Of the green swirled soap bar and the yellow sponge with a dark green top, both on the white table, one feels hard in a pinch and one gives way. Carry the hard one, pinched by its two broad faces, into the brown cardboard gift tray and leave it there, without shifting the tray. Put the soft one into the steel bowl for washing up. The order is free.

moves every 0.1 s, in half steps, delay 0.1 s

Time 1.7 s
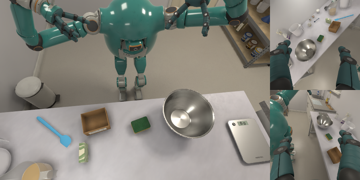C562 R447598373588544479491473404126t500425646i512574647m488574647e368641396 L551587362467561428427532560126t500575645i512426647m488426647e627600407

hold
Re505504491
Re514506474
Re520512462
Re522512461
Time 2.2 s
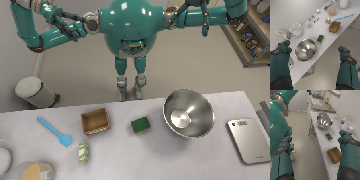C562 R447598373587544479491473404126t500425646i512574647m488574647e369642394 L551587362467561428427532560126t500575645i512426647m488426647e627600408

Re523510460
R504502498e524510462
R516514486501502502500e519512474
R529528471504504503500e509512491
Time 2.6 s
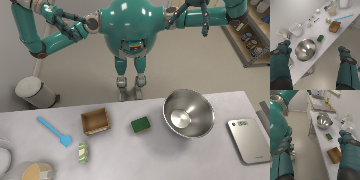C562 R447598372587544479491473404126t500425646i512574647m488574647e374645385 L551587362467561428427532560126t500575645i512426647m488426647e627600407

R544542457510512507500e501506502
R553552449516518510500
R560556443519524513500
R561560441521528512500
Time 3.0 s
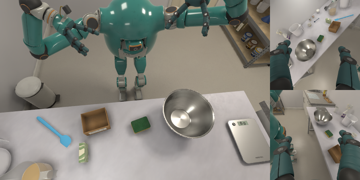C562 R457608362582551475483481403126t500425646i512574647m488574647e375645384 L551587362467561428427532560126t500575645i512426647m488426647e627600408

R562560440521530512500
R562560440519530513500e509452481
R562560438518530511500e524460462
R562562438518532511500e536466450
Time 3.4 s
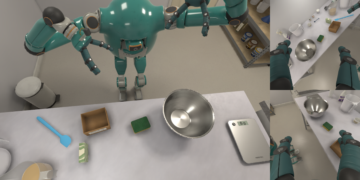C562 R470621349570563467463493407126t500425646i512574647m488574647e375636383 L551587363467561428427532560126t500575645i512426647m488426647e627600408

R561560441516534510500e549478440
R562560440514534511500
R562562438513534509500
R562564438513534509500
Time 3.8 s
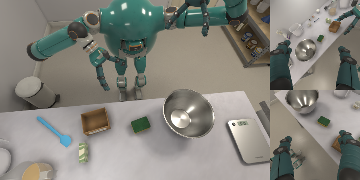C562 R483635335556573460442500418126t500425646i512574647m488574647e386632370 L551587362467561428427532560126t500575645i512426647m488426647e627600407

R560564439513536509500
R560564439511536508500
R558566440508536507500e583512455
R555568439508538507500e582510462
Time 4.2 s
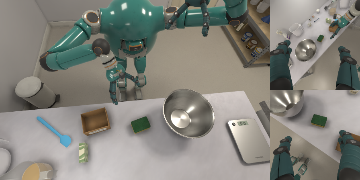C562 R496650322540580455423503436126t500425646i512574647m488574647e403634357 L551587362467561428427532560126t500575645i512426647m488426647e627600407

R553570438508538507500
R552572441505536506500
R545570446503528505500
R537562452502518504500
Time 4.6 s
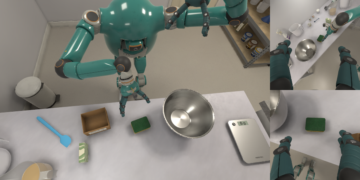C562 R506665309523584451409501459126t500425646i512574647m488574647e421638350 L551587362467561428427532560126t500575645i512426647m488426647e627600407

R522548463
R511534477500504500500
R504518489
hold
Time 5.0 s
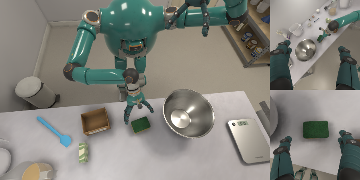C562 R511674302519585451407500464126t500425646i512574647m488574647e429642348 L551587362467561428427532560126t500575645i512426647m488426647e627600407

hold
R501502497t500501500i500499500m500499500
R504518485t500509500i500491500m500491500
R508536470t500512500i500488500m500488500
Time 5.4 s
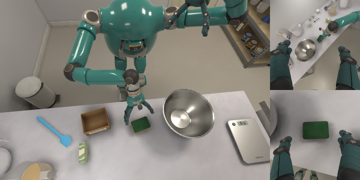C562 R511675301519585450407500464126t500426646i512573647m488573647e429643348 L551587362467561428427532560126t500575645i512426647m488426647e627600407

R509544467500502500500t500511500i500489500m500489500
R509542472t500508499i500490499m500490499
R508534479t500507500i500489500m500489500
R504522485t500506500i500489500m500489500
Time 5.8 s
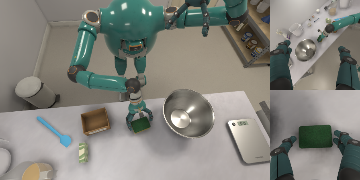C562 R513684295518585451406500465101t500440646i512558647m488558647e432646349 L551587362467561428427532560126t500575645i512426647m488426647e627600407

R504510494t500506500i500489500m500489500
Rt500507500i500496500m500496500
R500502500t500508500i500495500m500495500
Rt500505500i500499500m500499500
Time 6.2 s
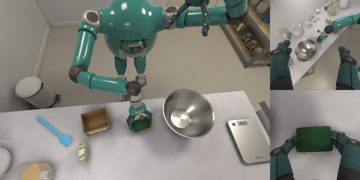C562 R513686293518585450406500465086t500446646i512549647m488550647e434648349 L551587362467561428427532560126t500575645i512426647m488426647e627600407

Rt500502500i500495500m500495500
Rt500507501i500491500m500490500
Rt500511501i500488500m500488500
Rt500512500i500489499m500488499
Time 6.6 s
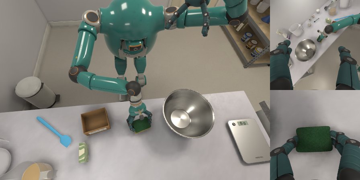C562 R513686293518585450406500465080t500448646i512545647m488546647e433648349 L551587362467561428427532560126t500575645i512426647m488426647e627600407

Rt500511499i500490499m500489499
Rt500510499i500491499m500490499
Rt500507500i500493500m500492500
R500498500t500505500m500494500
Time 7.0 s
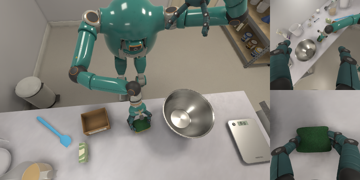C562 R513686293518585450406500465068t500454645i512539646m488540646e433648349 L551587362467561428427532560126t500575645i512426647m488426647e627600407

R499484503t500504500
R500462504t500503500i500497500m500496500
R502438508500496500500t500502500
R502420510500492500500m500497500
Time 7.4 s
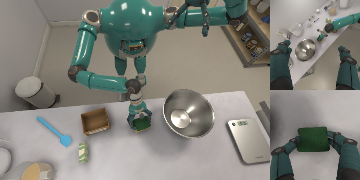C562 R513681294519585450406500465068t500453646i512538646m488540647e433646348 L551587362467561428427532560126t500575645i512426647m488426647e627600407

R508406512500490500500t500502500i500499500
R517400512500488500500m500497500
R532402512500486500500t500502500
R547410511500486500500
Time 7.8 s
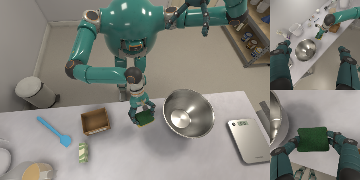C562 R516660297523585452410500457071t500451645i512539647m488541647e434635347 L551587362467561428427532560126t500575645i512426647m488426647e627600407

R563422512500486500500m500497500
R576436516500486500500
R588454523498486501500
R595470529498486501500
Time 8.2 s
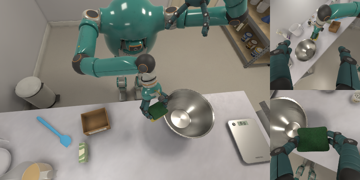C562 R530644300528585455415500448072t500451645i512539647m488541647e446625347 L551587362467561428427532560126t500575645i512426647m488426647e627600407

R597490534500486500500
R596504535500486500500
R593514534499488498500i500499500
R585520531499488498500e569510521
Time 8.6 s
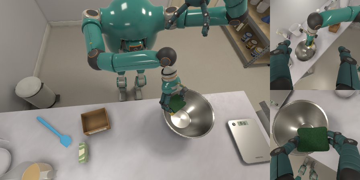C562 R552643307532585458421500439072t500451645i512539647m488541647e464620350 L551587362467561428427532560126t500575645i512426647m488426647e627600407

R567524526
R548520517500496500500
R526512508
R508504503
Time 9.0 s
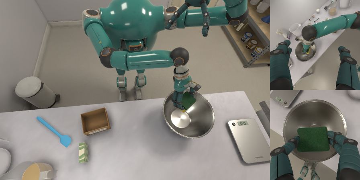C562 R565647312534585460424500435072t500451645i512539647m488541647e476621354 L551587362467561428427532560126t500575645i512426647m488426647e627600408

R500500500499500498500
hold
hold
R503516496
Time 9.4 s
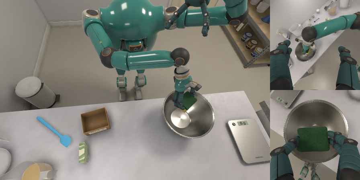C562 R565647312534585459424500435072t500451645i512540647m488541647e477622354 L551587362467561428427532560126t500575645i512426647m488426647e627600408

R507536492
R514558487
R516572482
R518584481
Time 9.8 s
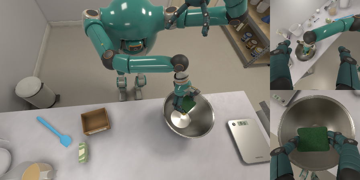C562 R567657310534585459424500435072t500451645i512540647m488541647e478625355 L551587362467561428427532560126t500575645i512426647m488426647e627600408

R519586480
R516580482
R513570485
R509558491
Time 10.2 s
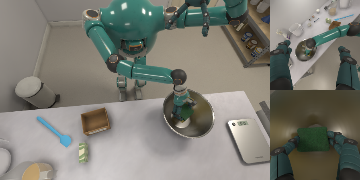C562 R571674306534585460424500435072t500451645i512540647m488541647e482634356 L551587362467561428427532560126t500575645i512426647m488426647e627600408

R506544495
R503532496
R501518497
R500508500
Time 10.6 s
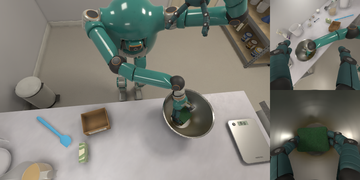C562 R572683304534585459424500435073t500451645i512540647m488541647e484639358 L551587362467561428427532560126t500575645i512426647m488426647e627600408

hold
hold
hold
Rt500502500i500499500m500499500
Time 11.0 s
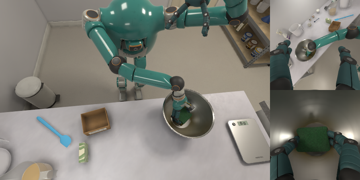C562 R572684304534585459424500435073t500450645i512540647m488541647e484639358 L551587362467561428427532560126t500575645i512426647m488426647e627600408

R500502500t500496501i500508501m500507501
Rt500491500i500517500m500516500
Rt500490500i500518499m500516499
Rt500491500i500514499m500514499
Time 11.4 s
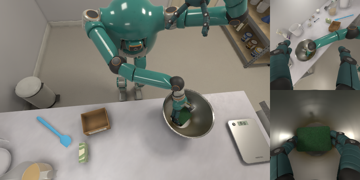C562 R572684304534585459424500435091t500444646i512551648m488552648e484639358 L551587362467561428427532560126t500575645i512426647m488426647e627600408

Rt500495500i500507499m500507499
Rt500499500i500502500m500502500
hold
hold
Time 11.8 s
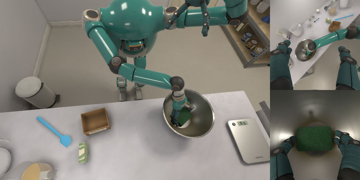C562 R572684304534585459424500435105t500438646i512561647m488561647e484639358 L551587362467561428427532560126t500575645i512426647m488426647e627600408

hold
R497478504t500506500i500496500m500496500
R494454507t500513500i500488500m500489500
R491430509i500488500m500489500
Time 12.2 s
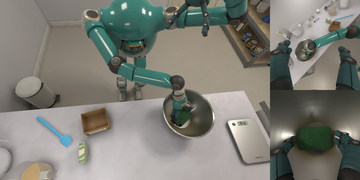C562 R572681305534585459424500435100t500441646i512558647m488559647e483639358 L551587362467561428427532560126t500575645i512426647m488426647e627600408

R488416512i500488500m500489500
R488404512t500504500i500489500m500489500e492454493
R489400510t500503500i500495500m500495500e499454498
R484398508501504502500t500505500i500495500m500495500
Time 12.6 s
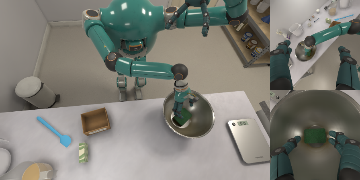C562 R569662308534585459424500435075t500452646i512544647m488545647e481630356 L551587362467561428427532560126t500575645i512426647m488426647e627600408

R476400505501508502500t500499500i500499500m500499500
R454416497501510502500t500499500i500495500m500496500
R431432488501512502500t500501500i500499500
R413450483501512502500t500505500i500499500m500498500
